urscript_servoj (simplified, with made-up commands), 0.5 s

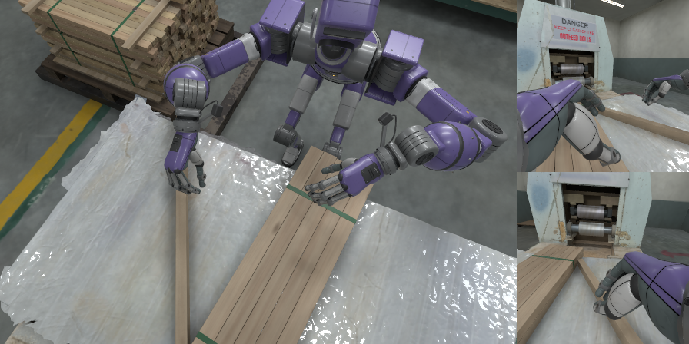R joints 126 38 -45 86 -120 79 -121, 716 -157 167, 24 48 -84, 96 -24 14, 7, tips 15 36 124, 21 58 125, 4 58 125, -12 64 122. L joints 140 61 -69 107 96 -46 47, 600 110 210, 14 -70 -70, -92 18 -36, 69, tips 15 -5 125, 21 -89 126, 4 -89 125, -12 -89 122. Torso joints 156. Camera 976 118 948, -41 -18 -90, -41 91 1
right: servoj([2.1941, 0.6650, -0.7910, 1.5078, -2.1017, 1.3849, -2.1068])
right: rq_move(236)
right: set_thumb([0.015, 0.036, 0.124])
right: set_index([0.021, 0.058, 0.125])
right: set_middle([0.004, 0.058, 0.125])
right: set_ring([-0.012, 0.064, 0.122])
left: servoj([2.4473, 1.0679, -1.2014, 1.8753, 1.6841, -0.8019, 0.8210])
left: rq_move(73)
left: set_thumb([0.015, -0.005, 0.125])
left: set_index([0.021, -0.089, 0.126])
left: set_middle([0.004, -0.089, 0.125])
left: set_ring([-0.012, -0.089, 0.122])
set_torso([0.156])

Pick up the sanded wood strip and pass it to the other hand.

right: servoj([2.2002, 0.6996, -0.8476, 1.5647, -2.2397, 1.5419, -1.8399])
right: rq_move(107)
right: set_thumb([0.015, 0.011, 0.124])
right: set_index([0.021, 0.082, 0.125])
right: set_middle([0.004, 0.082, 0.125])
right: set_ring([-0.012, 0.083, 0.122])
left: set_ring([-0.012, -0.090, 0.122])
